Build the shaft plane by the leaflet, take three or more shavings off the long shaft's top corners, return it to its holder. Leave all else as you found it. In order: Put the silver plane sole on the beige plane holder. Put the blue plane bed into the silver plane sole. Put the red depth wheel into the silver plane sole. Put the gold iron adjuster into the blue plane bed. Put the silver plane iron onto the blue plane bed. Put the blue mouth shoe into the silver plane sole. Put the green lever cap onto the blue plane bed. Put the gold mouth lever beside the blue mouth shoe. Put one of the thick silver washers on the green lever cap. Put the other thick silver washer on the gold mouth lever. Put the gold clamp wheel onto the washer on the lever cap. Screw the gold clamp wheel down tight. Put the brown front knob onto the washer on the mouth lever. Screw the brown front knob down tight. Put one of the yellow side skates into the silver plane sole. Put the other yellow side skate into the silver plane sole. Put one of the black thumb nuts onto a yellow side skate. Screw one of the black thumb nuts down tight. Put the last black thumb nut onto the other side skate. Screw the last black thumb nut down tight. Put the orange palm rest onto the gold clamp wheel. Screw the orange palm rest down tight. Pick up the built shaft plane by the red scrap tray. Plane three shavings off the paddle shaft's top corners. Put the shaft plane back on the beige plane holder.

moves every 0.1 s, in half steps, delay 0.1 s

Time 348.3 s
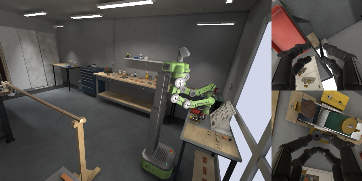C518 R717680568490599512514490598017t517484646i518517646m482505647r482494647e646625548 L773658644499600500589501546026t518521646i518479647m482479647r482521647e700621634

Rt500499500i500502500m500501500r500499500
R497500499t500499499i500502499m500501499r500499499
Rt501495500i500505500m500506500r500494500
Rt501489500i500509500m500515499r500485499
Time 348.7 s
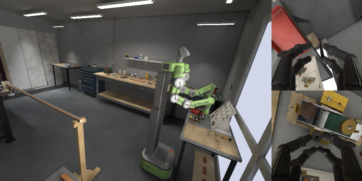C518 R716680568490599512515490598022t517481645i518519646m482507647r482492646e646625548 L772658644500600500589500546026t518521646i518479647m482479647r482521647e700621634

Rt501491501i500507501m500516500r500484500
Rt501496501i500503500m500513500
Rt501501500i500499500
Rt500503500i500498500
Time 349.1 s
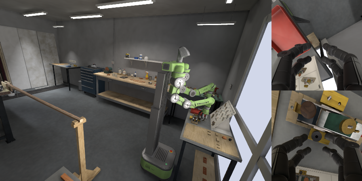C518 R716680568490599512515490598038t518473646i518526646m482523647r482477646e646625548 L773658644499600500589500546026t518521646i518479647m482479647r482521647e700621634

hold
R497498499
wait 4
R496494498
R493472492
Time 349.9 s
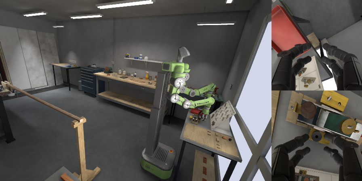C518 R716680568490599512515490598033t518475646i518524646m482525647r482476646e646625548 L773658644500600500589500546026t518521646i518479647m482479647r482521647e700621634

R486454483501498497500
R464466454500496496500
R445490423499492494500
R438504409498492492500
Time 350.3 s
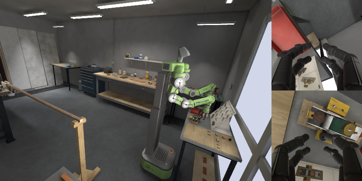C518 R711673561492599512512489599033t518475646i518524646m482525647r482476646e642623546 L773658644499600500589501546026t518521646i518479647m482479647r482521647e700621634

R445506405496490493500
R470508400496488493500
R501508398495488491500
R538508405495490491500
